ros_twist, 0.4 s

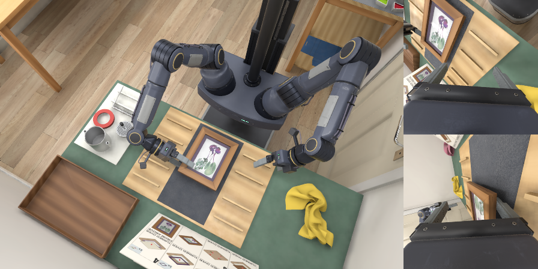R 550 -51 77, 0 93 -36, 0 -36 -93, 110. L 417 231 116, 25 -45 -86, -42 75 -52, 110. Base. Camera 776 136 1113, -33 -17 -93, -46 89 0

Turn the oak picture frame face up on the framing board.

right_twist: {linear: {x: 0.000, y: -0.028, z: -0.001}, angular: {x: 0.00, y: 0.00, z: 0.00}}
right_gripper: {position: 0.110}
left_twist: {linear: {x: 0.000, y: 0.000, z: 0.000}, angular: {x: 0.00, y: 0.00, z: 0.00}}
left_gripper: {position: 0.110}
cmd_vel: {linear: {x: 0.000, y: 0.000}, angular: {z: 0.000}}
